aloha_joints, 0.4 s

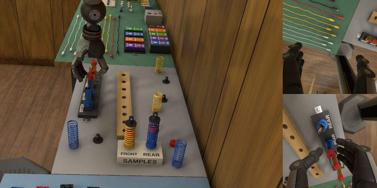R joints 110 31 -119 122 -63 8 24, 415 -124 931, -6 4 -100, -90 44 7, 33, tips 0 -26 145, 23 23 146, 0 25 146, -23 24 146. L joints 140 49 -130 123 -74 26 -114, 445 276 1080, 0 0 -100, 0 -100 0, 126, tips 0 76 145, 23 -74 147, 0 -74 147, -23 -74 147. Torso joints 751. Base. Camera 312 -1001 1451, 27 79 -55, 96 -27 8
[2.440, 0.855, -2.273, 2.139, -1.289, 0.450, -1.989, 1.00, 0.000, 0.076, 0.145, 0.023, -0.074, 0.147, 0.000, -0.074, 0.147, -0.023, -0.074, 0.147, 1.914, 0.534, -2.080, 2.127, -1.105, 0.143, 0.425, 0.26, 0.000, -0.026, 0.145, 0.023, 0.023, 0.146, 0.000, 0.025, 0.146, -0.023, 0.024, 0.146, 0.751, 0.000, 0.000, 0.000]

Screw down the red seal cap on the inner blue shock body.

[2.440, 0.856, -2.273, 2.139, -1.289, 0.450, -1.989, 1.00, 0.000, 0.076, 0.145, 0.023, -0.074, 0.147, 0.000, -0.074, 0.147, -0.023, -0.074, 0.147, 1.971, 0.444, -2.152, 2.093, -1.072, 0.175, -0.489, 0.25, 0.000, -0.026, 0.145, 0.023, 0.023, 0.146, 0.000, 0.024, 0.146, -0.023, 0.024, 0.146, 0.751, 0.000, 0.000, 0.000]
